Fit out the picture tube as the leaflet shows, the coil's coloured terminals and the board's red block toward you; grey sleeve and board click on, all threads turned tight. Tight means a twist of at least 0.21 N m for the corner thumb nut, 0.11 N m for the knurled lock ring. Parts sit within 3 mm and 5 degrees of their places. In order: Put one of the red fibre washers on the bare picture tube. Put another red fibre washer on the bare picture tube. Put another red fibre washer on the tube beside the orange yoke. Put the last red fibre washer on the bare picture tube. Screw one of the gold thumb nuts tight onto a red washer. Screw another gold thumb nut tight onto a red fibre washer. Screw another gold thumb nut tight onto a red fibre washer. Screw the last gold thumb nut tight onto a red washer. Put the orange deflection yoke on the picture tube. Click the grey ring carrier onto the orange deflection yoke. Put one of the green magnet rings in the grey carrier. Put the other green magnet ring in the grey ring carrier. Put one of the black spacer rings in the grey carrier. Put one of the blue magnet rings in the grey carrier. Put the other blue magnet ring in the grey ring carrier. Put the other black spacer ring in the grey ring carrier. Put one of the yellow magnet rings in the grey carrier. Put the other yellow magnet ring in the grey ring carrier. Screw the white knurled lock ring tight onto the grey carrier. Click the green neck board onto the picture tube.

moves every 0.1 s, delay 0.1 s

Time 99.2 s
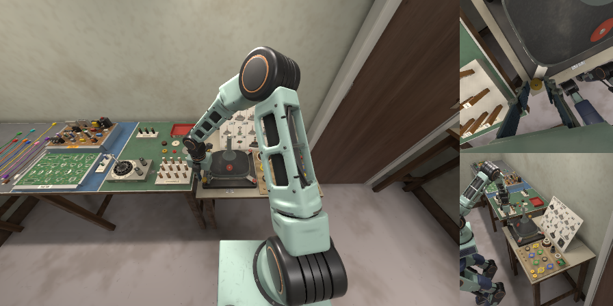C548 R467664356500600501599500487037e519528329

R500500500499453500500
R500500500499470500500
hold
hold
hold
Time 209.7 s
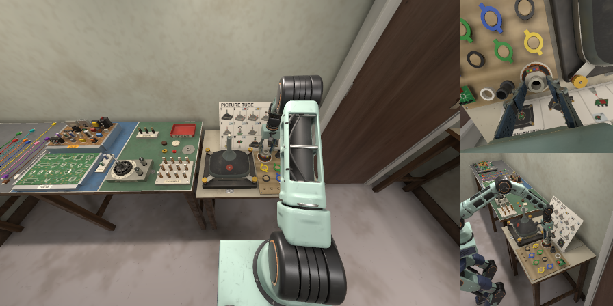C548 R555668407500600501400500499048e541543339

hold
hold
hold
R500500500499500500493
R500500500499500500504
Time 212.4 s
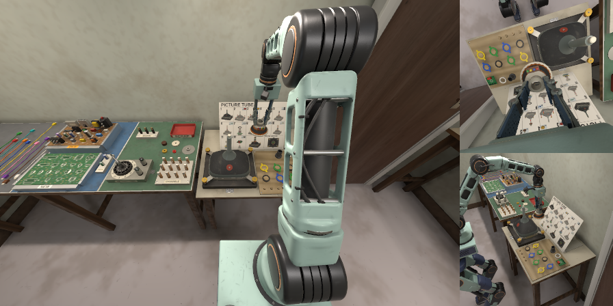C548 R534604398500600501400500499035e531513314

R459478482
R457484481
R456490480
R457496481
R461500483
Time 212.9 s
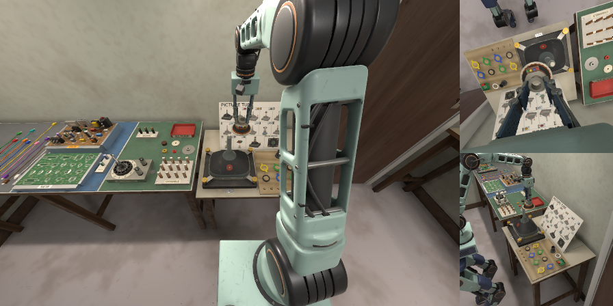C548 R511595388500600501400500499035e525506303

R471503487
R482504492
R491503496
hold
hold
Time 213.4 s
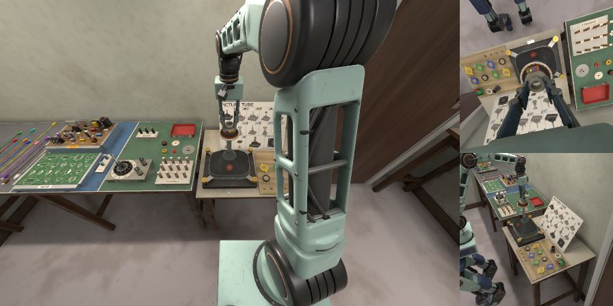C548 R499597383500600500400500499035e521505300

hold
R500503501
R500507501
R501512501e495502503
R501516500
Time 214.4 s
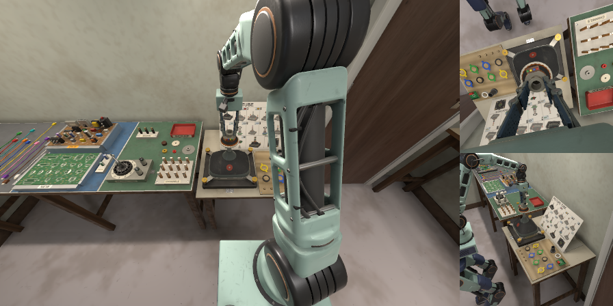C548 R500609383500600500400500499035e519507303

R500514500
R500515500
R500517501
R500521501
R501523500
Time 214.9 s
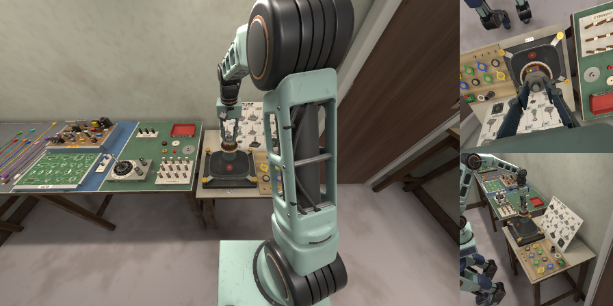C548 R499618384500600500400500499036e518509306

R500523500
R500521500
R500519500
R500516500
R500511500
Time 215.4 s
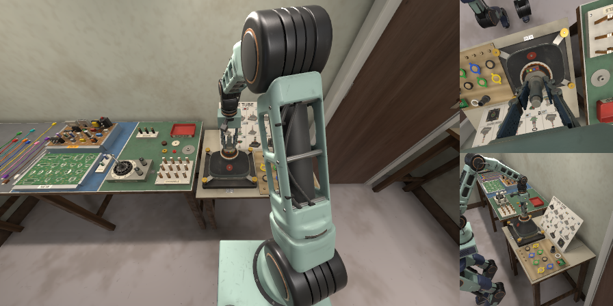C548 R499630383500600500400500499035e517512311

R500507500
R500504500
R501502500
hold
hold
R500502500500500500513
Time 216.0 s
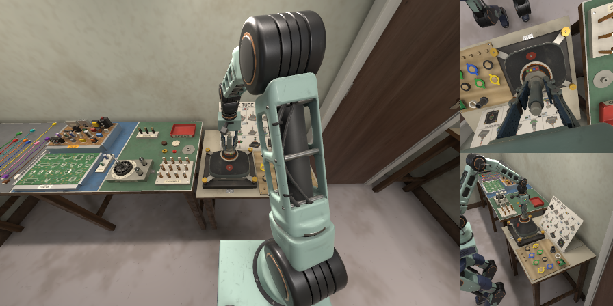C548 R499633384500600500400500499035e516514313

hold
hold
hold
hold
hold
R500490500
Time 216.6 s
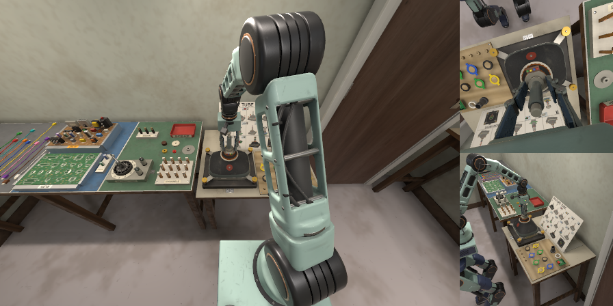C548 R499634384500600500400500499049e516514313

R500479500500500500493
R500466500
R500457500
R500452500
R502453500
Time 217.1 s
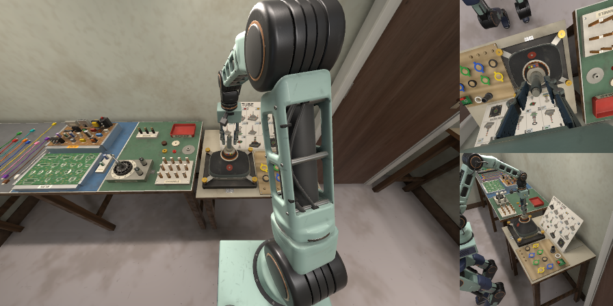C548 R499620384500600501400500499042e518509307

R508463502
R516477506
R529494510
R539508513
R544518515
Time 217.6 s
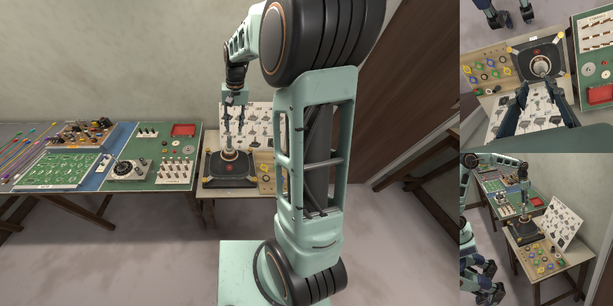C548 R507604386500600501400500499042e522506303

R545524516
R544528515
R544530514
R543531514
R541532514
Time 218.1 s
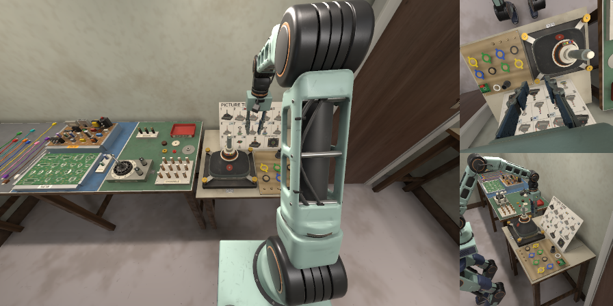C548 R531617394499600500400499499042e529512313

R540533514
R540534513
R540534513
R540535513
R539536513
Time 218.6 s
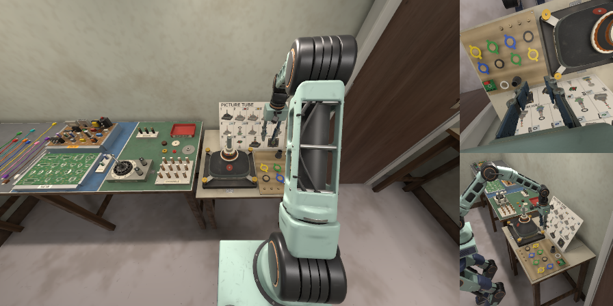C548 R554635401499600500400499499042e539523325

R537537512
R535537512
R532535511
R524529508
R516522505
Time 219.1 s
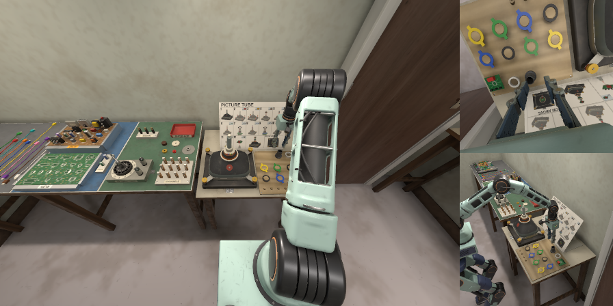C548 R574655407499600500400499499042e550540336

R507512503
hold
hold
hold
R500508499
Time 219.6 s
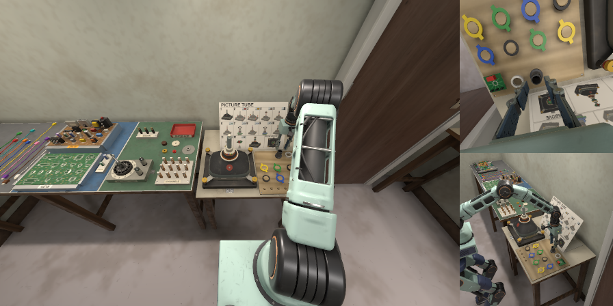C548 R578661409500600500400500499042e553545338

R500517499
R499521499
R500519500
R500517500
R500514500
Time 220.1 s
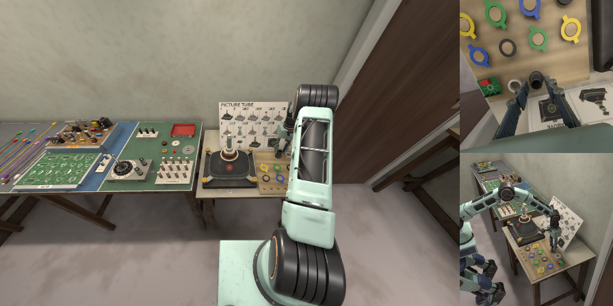C548 R578669408500600500400500499042e554549340

R500512500
R500509500
R500505500
hold
hold
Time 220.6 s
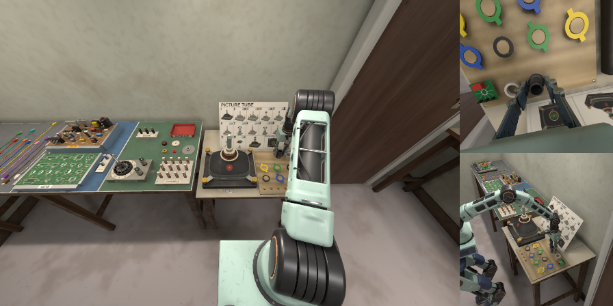C548 R578675408500600500400500499042e554553342

R500500500500500500476
hold
hold
hold
hold
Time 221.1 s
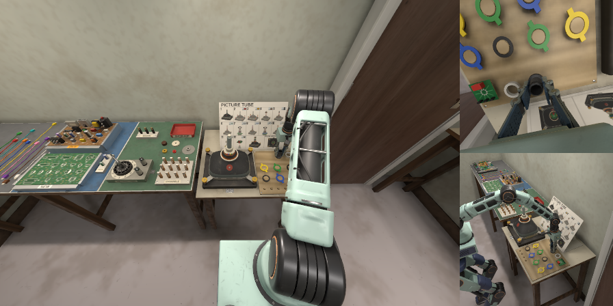C548 R578675409500600500400500499028e554553342

hold
hold
hold
R500494500
R500487500
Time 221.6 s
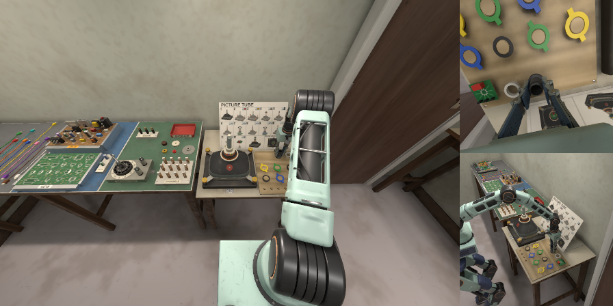C548 R578675408500600500400500499028e554553342

R498478499
R495471499
R488463496
R480457493
R473455491
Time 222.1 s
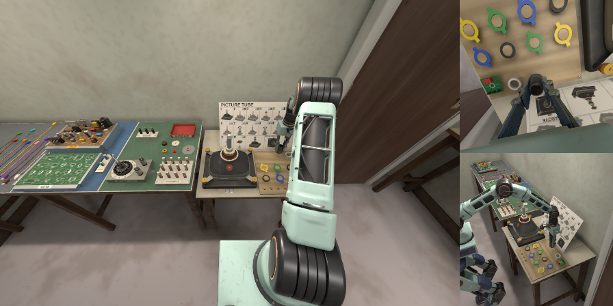C548 R574660407500600501400500499028e552543338

R470458490499499500500
R467461489
R465462489499499501500
R464464488499498501500
R463465487
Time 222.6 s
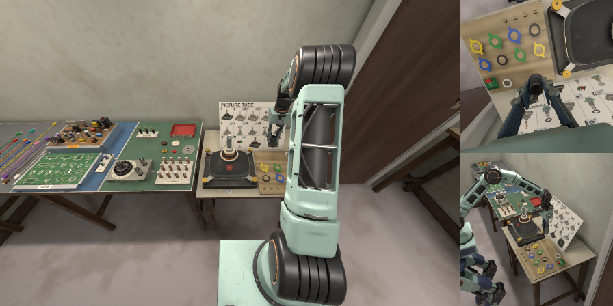C548 R556637402500600501400500497028e541525327

R462466487500499500500
R462467487500499500500
R461468487499499500500
R459469487499499500500
R458470486499499500500
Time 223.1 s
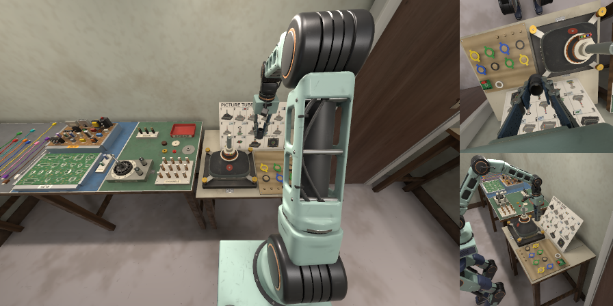C548 R535619395500600501400500495028e532513315

R458471486
R458473486500498501500
R457476486
R457479486
R460485487
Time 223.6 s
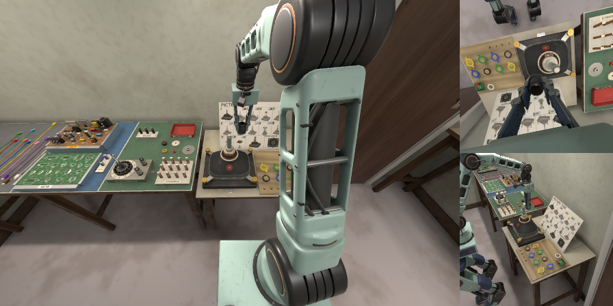C548 R511604387500600501400500493028e525507304

R470496490499500500500
R481506494
R491514497
R498516499
R500510500
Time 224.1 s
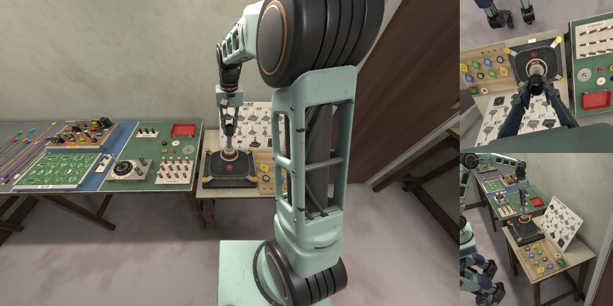C548 R499605383500600500400500492028e521506302

R500503500
R500500500
hold
hold
R500502500
R500503500
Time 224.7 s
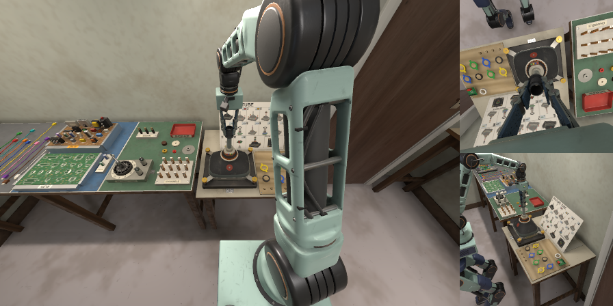C548 R499607383500600500400500492028e520507303

R500505501
R500507501
R500510500e496502501
R500512499
R500517500
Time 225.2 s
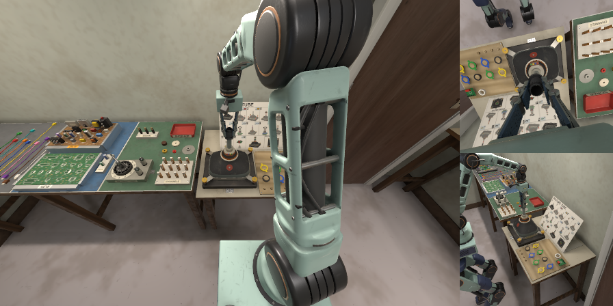C548 R499610383500600500400500493028e519507304

R501519500
R500520500
R500519500
R500516500
R500516500
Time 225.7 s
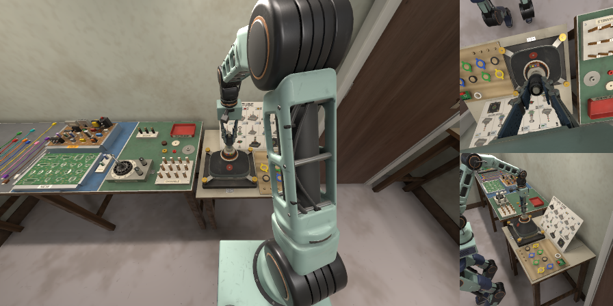C548 R499619383500600500400500492028e518509307

R500516500
R500519500
R500521500
R500518500
R500516500
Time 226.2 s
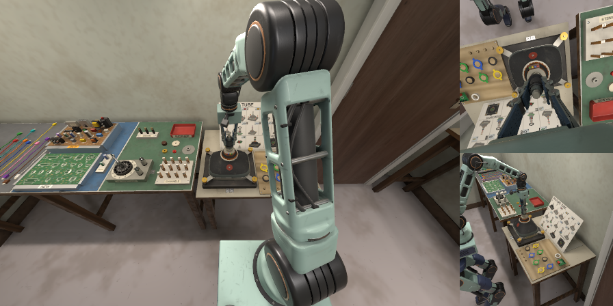C548 R499624384500600501400500493028e518511309

R500516500
R500516500
R500516500
hold
hold
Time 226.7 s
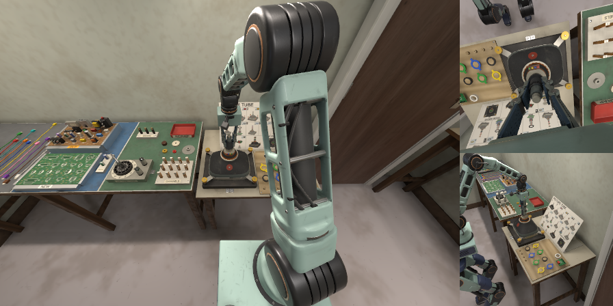C548 R499626384500600501400500493028e517511311

R500508500
R500503500
R500500500
R500498500
R500497500
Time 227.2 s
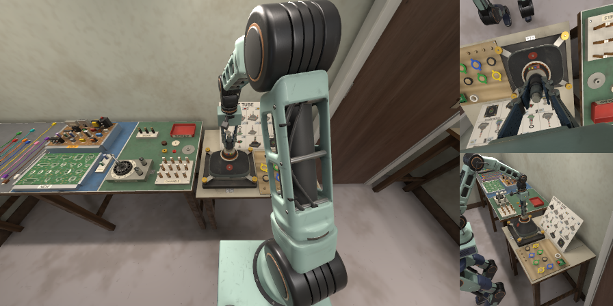C548 R499626383500600500400500493028e518511309

hold
hold
R500497500500499500514
hold
hold
hold
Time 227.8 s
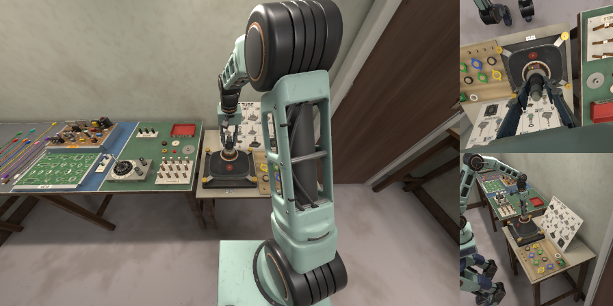C548 R499625383500600501400500492042e518511309

hold
hold
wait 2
R500492500
R500481500500500500515
R500468500
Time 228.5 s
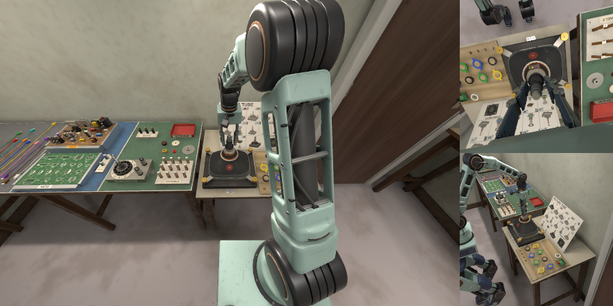C548 R499623383500600500400500492042e518511309

R501461500
R503462500
R508468500500499500500
R519481501500498500500
R531493501499497500500
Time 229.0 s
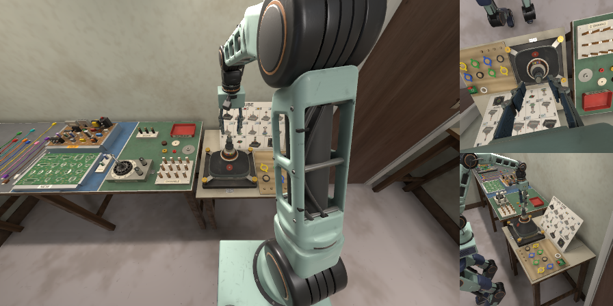C548 R502604383500600501400500491057e521506302

R541505501499497500500
R547515501500496500500
R547521501500495500500
R546525501500495500500
R543528501500496499500
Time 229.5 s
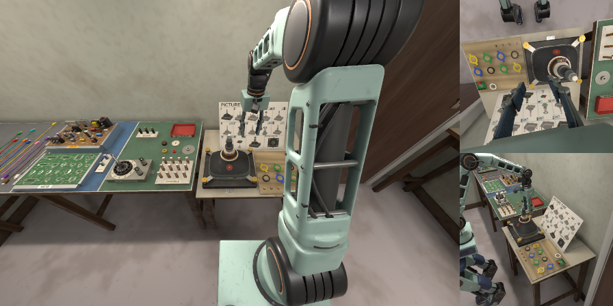C548 R526610384499600500401499483057e528505302

R542530501500496499500
R540532501500496500500
R540534501500496500500
R537535501501496499500
R535537500501496499500
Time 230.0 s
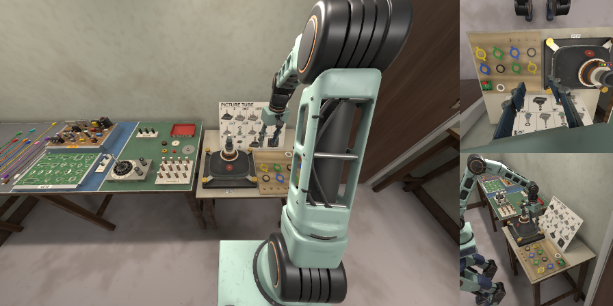C548 R548628384499600500403499475057e536510310

R533539500500495500500
R531541501500495500500
R527543501501496500500
R524545501501497499500
R519545501500497499500
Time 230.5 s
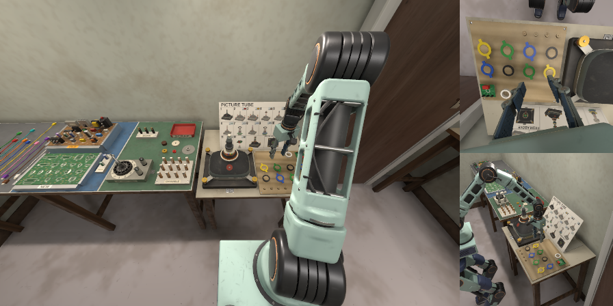C548 R565651384499600500405499467057e546520321

R514544500
R508536500
R503525500501500500500
R501512500
hold
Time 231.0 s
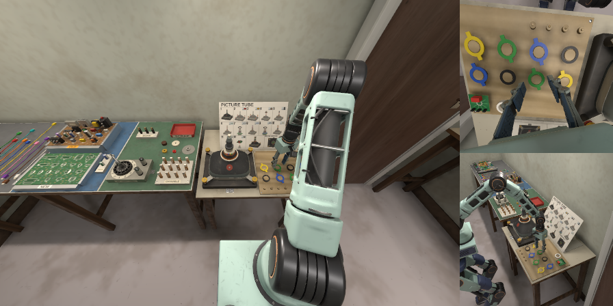C548 R570670384499600500406499465057e552532330

hold
hold
hold
R499505501500499500500
R499510501
R499511500500499500500
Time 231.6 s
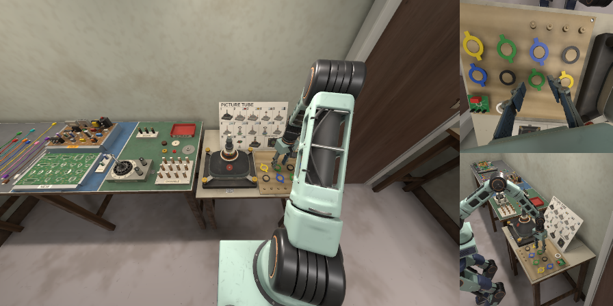C548 R570671384500600500406500465057e553533331

R500509500
R500507500
R500506500
hold
R500501500
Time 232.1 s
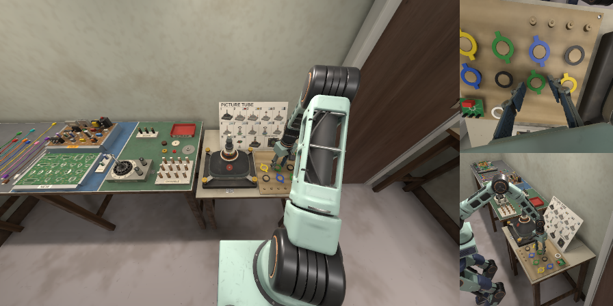C548 R570675384500600500407500464057e553536333

R500500500500500500485
hold
hold
hold
hold
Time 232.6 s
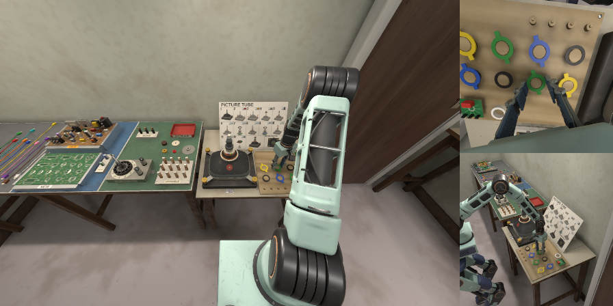C548 R570676384500600500407500464045e553536333

hold
R500495500
R500488500
R499479500
R497471500500502500500
R492462499500506500500e483476485
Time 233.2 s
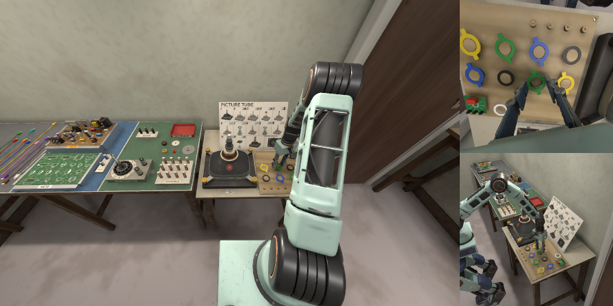C548 R570671384500600501407500464045e552533331

R486456499500511500500e478473482
R480454500499516500500e477474481
R476455500499520500500e476477481
R472457500499521500500
R470459499499521500500
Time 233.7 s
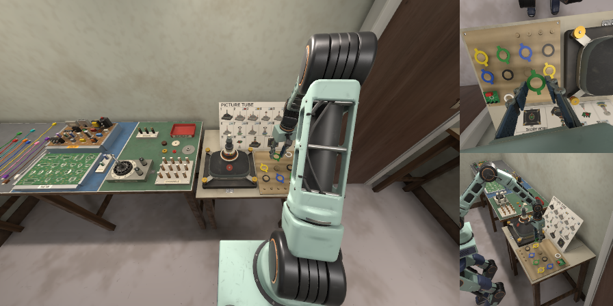C548 R561647384500600501401500487045e541519321

R468461500499522500500
R465463500500523500500
R463465499500522500500
R462466499500522500500
R461468500499522500500
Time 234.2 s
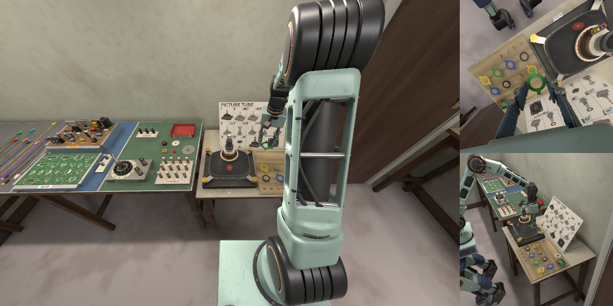C548 R543626384500600501404500529045e529510310

R459470499499522500500
R458472499500522500500
R457474499500522500500
R456477500500521501500
R455480499500519501500
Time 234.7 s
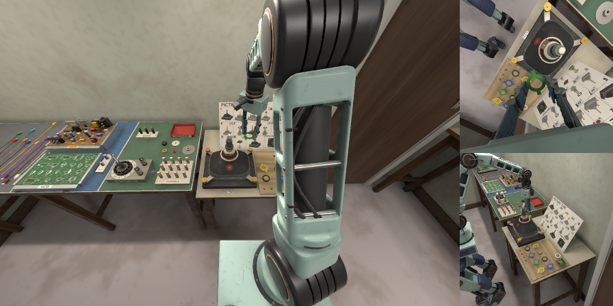C548 R520609384501600500424500565045e520506302

R460488499500513500500
R465496500500509500500
R478508500
R490515500500502501500
R497518500
